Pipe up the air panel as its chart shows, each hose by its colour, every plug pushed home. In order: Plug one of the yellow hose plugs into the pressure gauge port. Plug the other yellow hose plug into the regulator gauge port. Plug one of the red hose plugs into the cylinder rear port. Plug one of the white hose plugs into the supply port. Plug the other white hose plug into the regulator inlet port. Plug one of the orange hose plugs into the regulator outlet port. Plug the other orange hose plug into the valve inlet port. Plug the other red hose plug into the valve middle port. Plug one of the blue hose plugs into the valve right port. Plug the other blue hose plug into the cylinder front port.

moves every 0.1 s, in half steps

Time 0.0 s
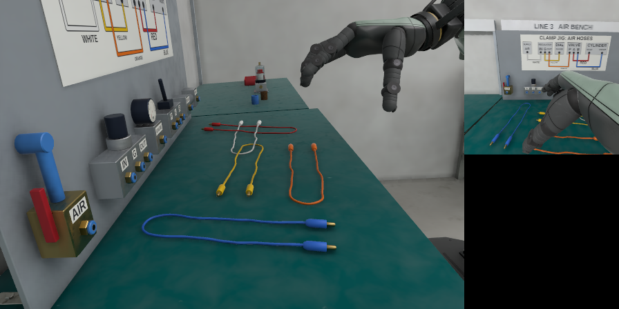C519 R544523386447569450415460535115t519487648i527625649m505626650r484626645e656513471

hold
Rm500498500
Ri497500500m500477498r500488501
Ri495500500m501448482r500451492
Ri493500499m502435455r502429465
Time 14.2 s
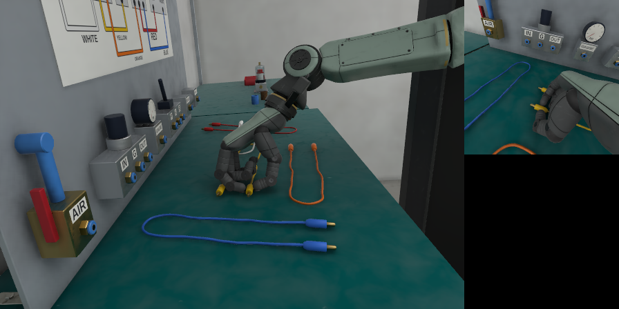C519 R500570390499591459401506515005t522537629i525569631m508552590r487548580e608496381

Ri500495500
Ri500495500
Rt500501500i500498500
Rt501507497i501496497m500500499r500500499
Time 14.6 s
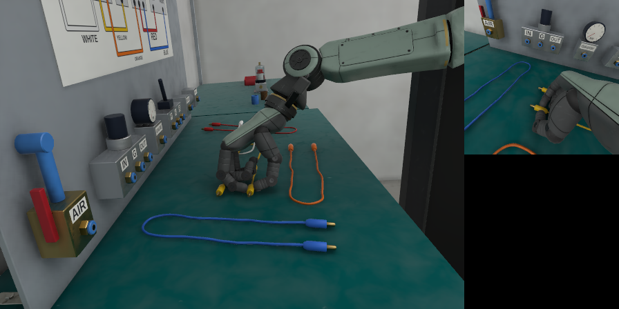C519 R500570390500591459401506515003t522537629i525566631m508552590r487548580e608496381

Rt501514494i502490494m500500496r500500496
Rt502519491i503485490
Rm500500496r500500496
Rt502517492i503484491m500500496r500500497
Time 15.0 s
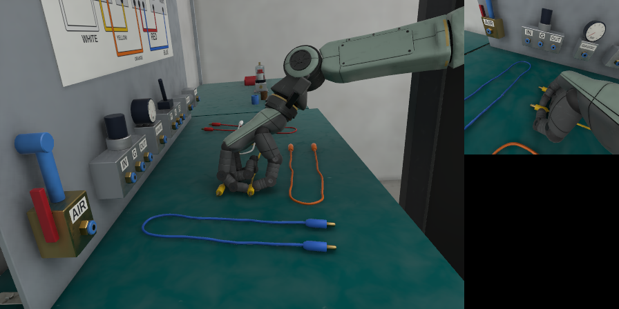C519 R501571390500591459401506515000t523541628i526565630m508552585r487549575e608496381

Rm500500496r500500497
Rm500500496r500500497
Ri503484490m500500496r500501497
R501496498
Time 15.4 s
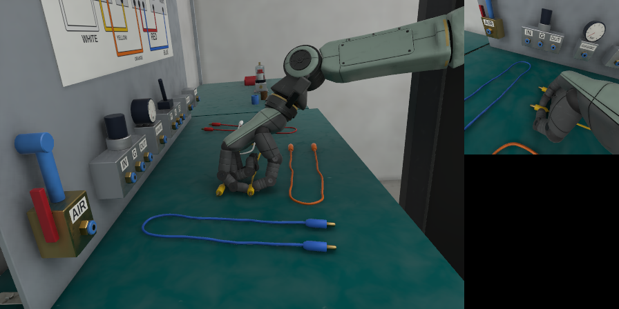C519 R501570390500591459401507515000t523541628i525565630m508552580r487549572e608496381

R501474498m500500496r500501497
R494450505500508500500t501514493i503486491r500501497
R483432514500524500500t501510496i502490494m500501497r500501497
R472434523501536498500t501512495i502488493r500501498
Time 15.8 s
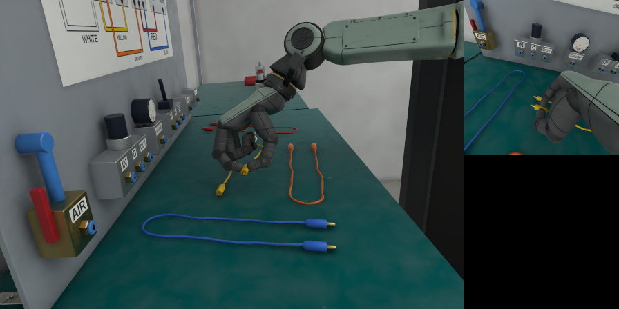C519 R498559392495591460404507527000t523541628i525565630m508553576r486550568e611496380

R463456526502542499500t501514494i503487492m500502499r500502499
R456476527502544499500t502515492i502485490
R456484527502544499500t503518490i499485489
R456486527502546499500t503517491i503484489
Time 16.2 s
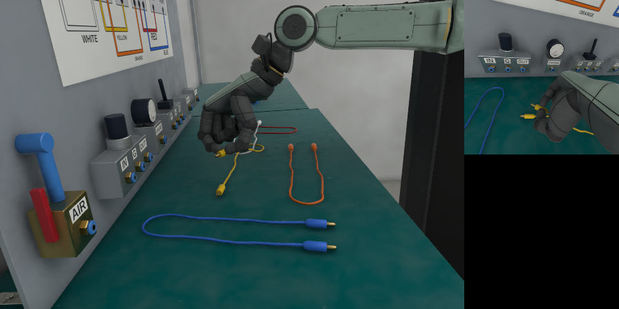C519 R488553398484592465419508558000t522541628i525565631m508554575r486552567e609496384

R458484527502546499500t503518491i504482488
R465484527502546499500
R469484526502548499500
R477484527502552499500
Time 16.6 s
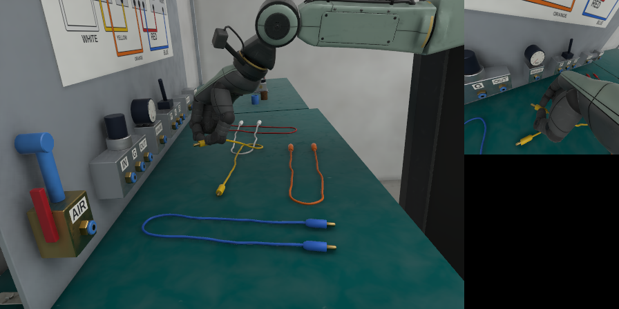C519 R480549405473593474446507584000t522541628i525565631m508554575r486552567e603497387

R487480529501556496500
R495480532501560496500
R497484530501562496500
R488494528501556496500
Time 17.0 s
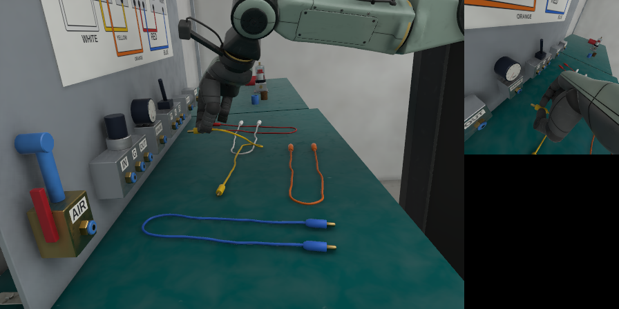C519 R478545413465593489489508599000t522541628i525565631m508554575r486552567e593498389

R468512524499542496500
R457524516499528496500
R459526511
R472520504
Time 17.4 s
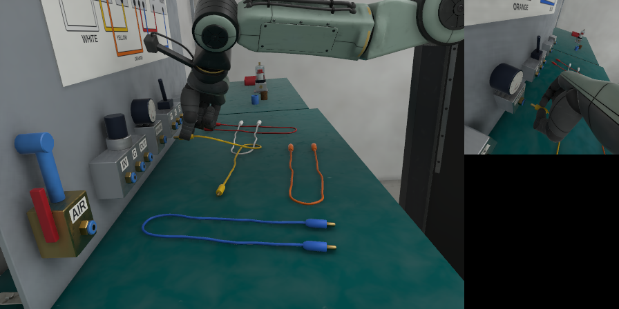C519 R470550416466594495506508599000t522541628i525565631m508554575r486552567e579498389

R489508501
R498500499500500500500t503517492i504483488
Rt502512495i503486491m500500499r500500499
Rt501508497i502490494
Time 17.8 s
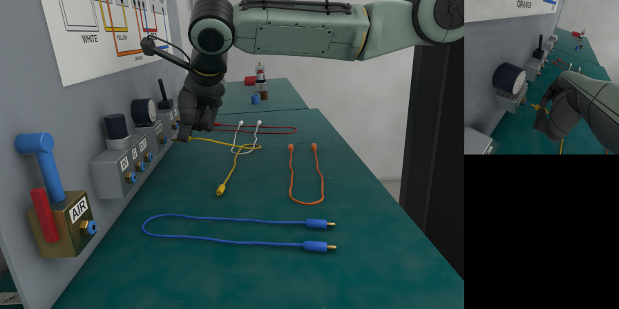C519 R469551416466594495506508599000t522541628i525564631m508554575r486552567e577498389

R498500499
R492502500
R487502500m500500501
R487500500
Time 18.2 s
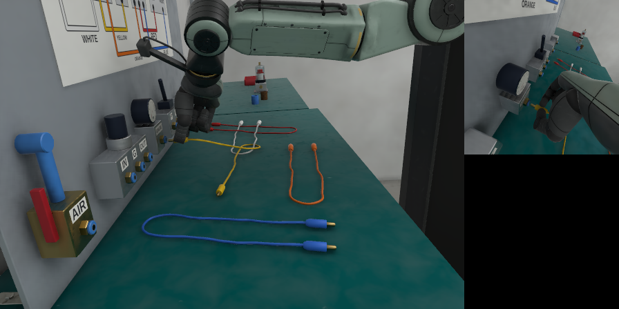C519 R467551416466594495506508599000t522541629i525564631m508554575r486552567e575497389

R489500501
R491500502
R492498500t502509497r500500501
R489498501t503511496i503488492
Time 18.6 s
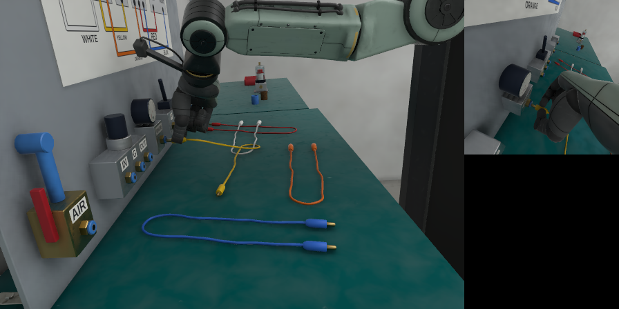C519 R466551416466594495506508599000t521541629i525565631m508554575r486552567e573497389

R487500500t503513495i503486491
Rt504514494i504484490
Rt504516493i504483488
Rt504518492i504481487
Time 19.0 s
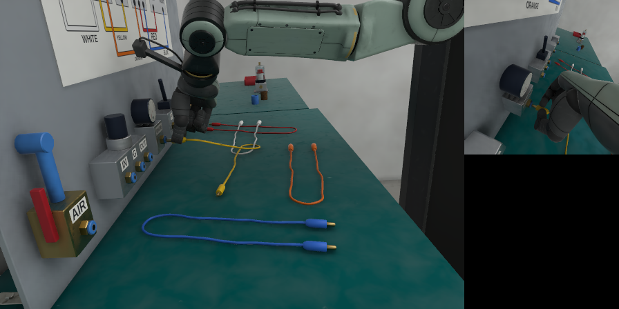C519 R466551416466594495506508599000t521541628i525564631m508554575r486552567e573497389

Rt505518492
R492500500
R498500499i504481486
R500500500
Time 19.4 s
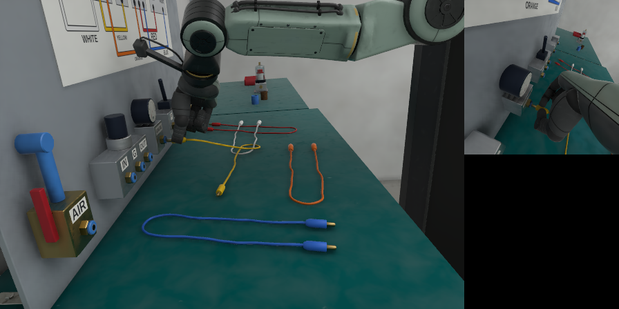C519 R466551416466594495506508599000t521542629i525565632m508554575r486552567e573497389

R498502501
R498502501
R497502503
hold
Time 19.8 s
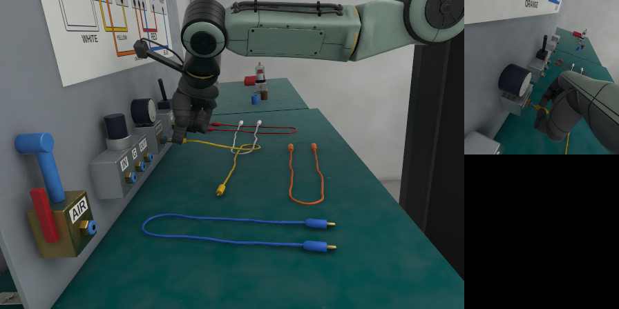C519 R466551417466594495506508599000t521542629i525564631m508554575r486552567e573497389

R495502503
R493502502
R491500502
R489500501
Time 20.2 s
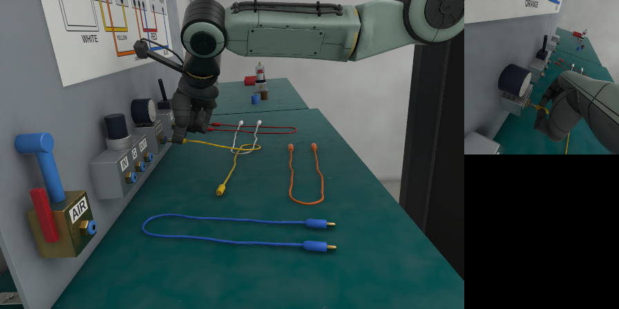C519 R466551417466594495506508600000t521542629i525564631m508554575r486552567e573497389

hold
hold
R496500501
R500500500
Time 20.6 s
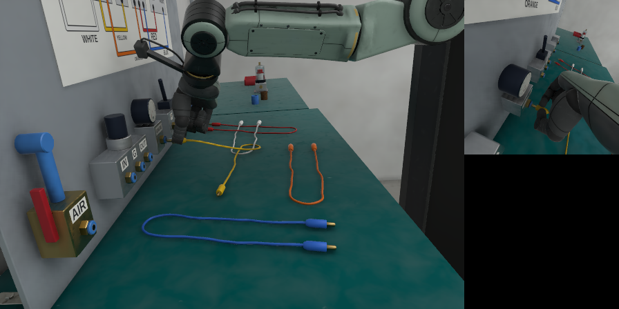C519 R466551417466594495506508600000t521542629i525564631m508554575r486552567e574497389

R502498499
R501494498
R499494496t504513494i503485489r500500499
R497494495t504509497i503488492m500500499
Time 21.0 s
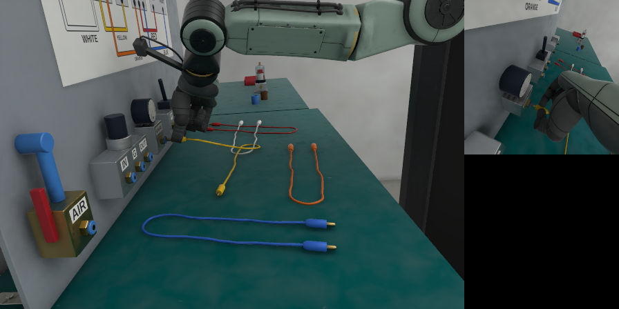C519 R466550416466594495506508599000t522541629i525564631m508554575r486552567e574497389

R496496499t503507498i502490493
R496498501
R494498500t503510496i503488491m500500501
R492498500t503511495i503487490r500500501
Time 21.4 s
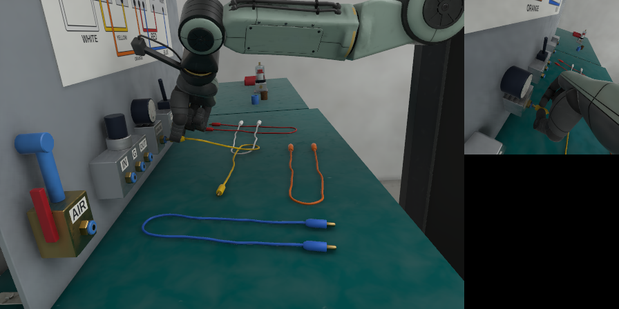C519 R465550416466594495506508599000t522541629i525564631m508554575r486552567e573497389

Rt503513494i503485489
Rt504515493i504484488
Rt503517492i504482486
Rt504518492
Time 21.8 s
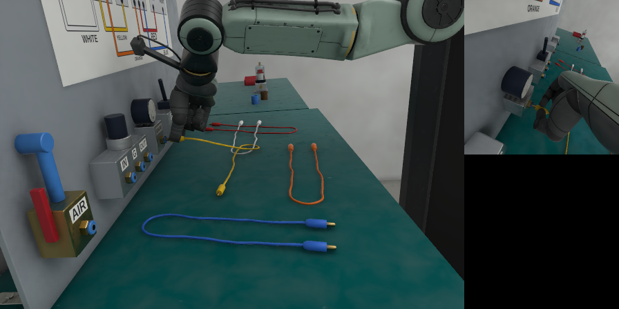C519 R465550416466594495506508599000t522541629i525564631m508554576r486552567e573497389

hold
Rt504519491i505480485
R494500500500500506500t504520490i505479484
R494500500501498511500i505479483
